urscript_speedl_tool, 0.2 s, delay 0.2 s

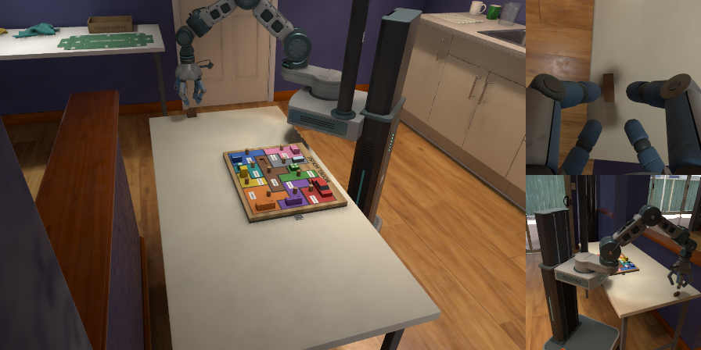R -294 640 1533, 0 100 0, -36 0 -93, 46, tips 0 -33 158, 33 0 157, 0 32 157, -33 0 158. Base. Camera 729, 1 56 83, 100 -3 0

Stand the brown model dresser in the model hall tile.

speedl(in_tool([-0.003, 0.001, 0.010, 0.00, 0.00, 0.00]), a=5)
rq_move(181)
set_thumb([0.000, 0.000, 0.000])
set_index([0.000, 0.000, 0.000])
set_middle([0.000, 0.000, 0.000])
set_ring([0.000, 0.000, 0.000])
set_base([0.000, 0.000, 0.00])
